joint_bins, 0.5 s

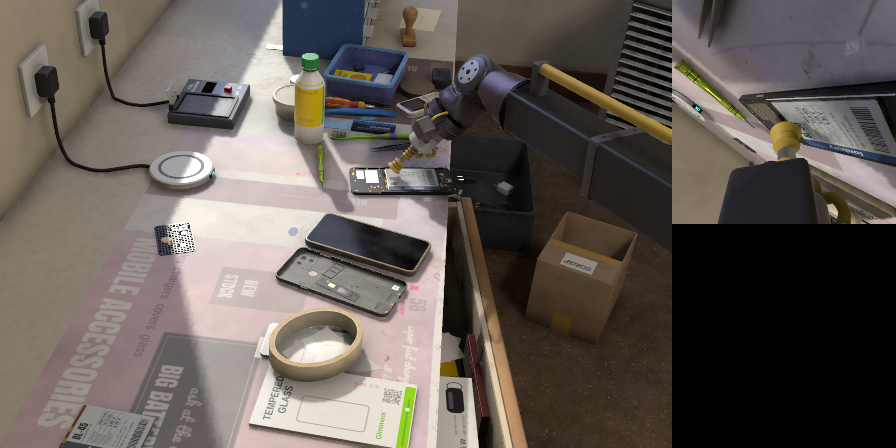R joints 13 85 177 163 38 -72 35, 915 -83 21, 36 52 -77, -71 -38 -59, 40. Torso joints 504. Camera 70 709 733, 63 -51 -58, -61 -79 3

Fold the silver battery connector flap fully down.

128 123 129 129 163 138 112 255 128
